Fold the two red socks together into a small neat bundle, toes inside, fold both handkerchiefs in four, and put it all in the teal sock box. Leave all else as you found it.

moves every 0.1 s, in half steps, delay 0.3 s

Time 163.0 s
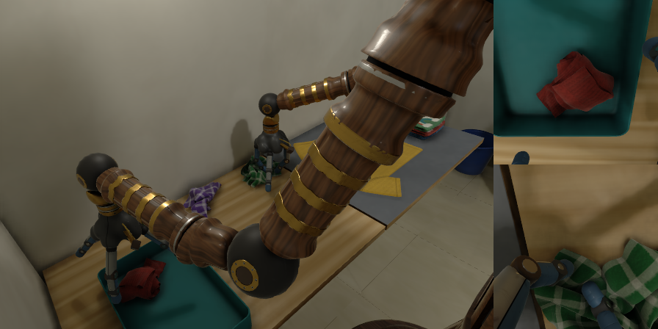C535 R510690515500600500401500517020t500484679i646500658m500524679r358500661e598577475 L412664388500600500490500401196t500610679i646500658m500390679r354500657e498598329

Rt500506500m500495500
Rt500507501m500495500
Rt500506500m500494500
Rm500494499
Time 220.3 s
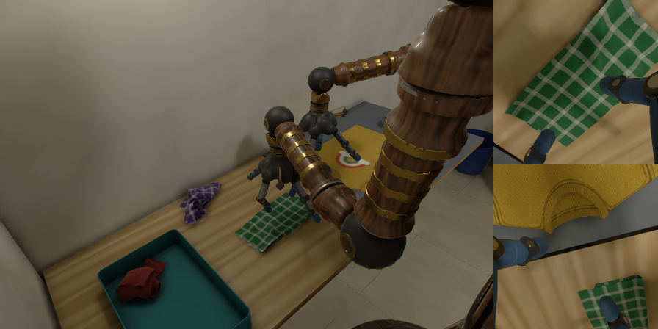C535 R549663496498600501463500407095t500443679i645500659m500558678r354500657e652571497 L514673448500600499424499435083t500551679i646500657m500448679r354500658e546612349

L520534512t500503501i501500499m500497501
L511524503m500492503
L504516499r499500499
L502512496501502499500r500500501
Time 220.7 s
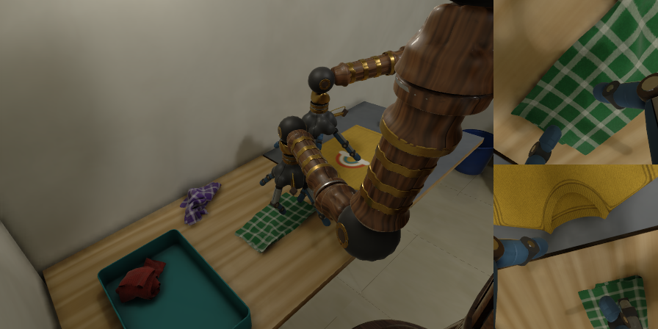C535 R549663496498600501463500407095t500443679i645500659m500558678r354500657e652571497 L523685455500600499424499435061t500541677i643500660m500461676r357500660e545611353

L503506492501504499500
L506500489501504501500r500500501
L509498486501506501500
L512498483500510500500
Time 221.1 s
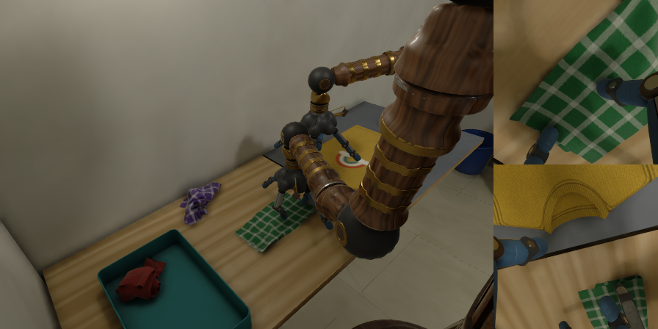C535 R549663496498600501463500407095t500443679i645500659m500558678r354500657e652571497 L525689455500600500424500435074t500547679i646500658m500453679r354500657e545611353

L513500482500510500500r500500499
L513498482500508500500
L507492485500506500500r497500497
L502482490500504500500
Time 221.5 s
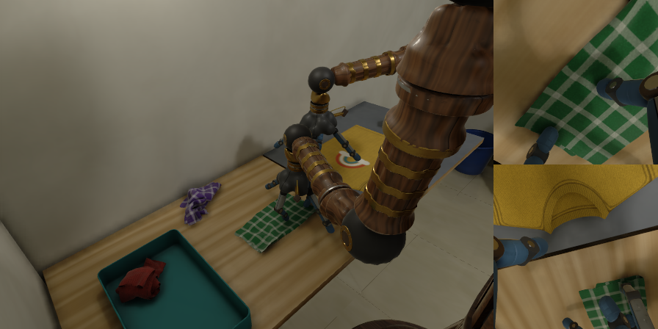C535 R549663496498600501463500407095t500443679i645500659m500558678r354500657e652571497 L527689453500600500420500439075t500547679i646500658m500453679r355500659e547611350

L493468490r495500496
L483456488500498500500r495500496
L466448482500496500500r497500497
L451446475500494500500r500500499
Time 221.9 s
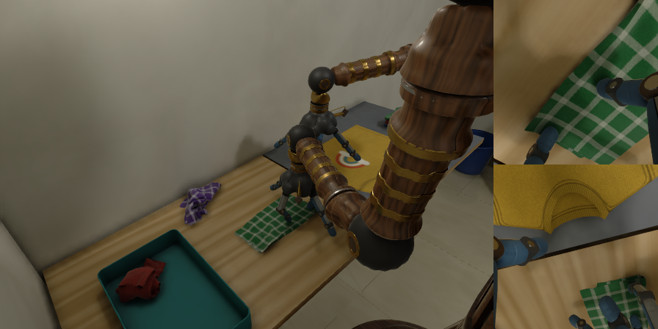C535 R549663496498600501463500407095t500443679i645500659m500558678r354500657e652571497 L529688450500600500418500443075t500547679i646500658m500453679r357500661e549612348

L441450470499492499500r499500499
L441454470499494499500r497500497
L455466479499496501500
L472480485499496501500
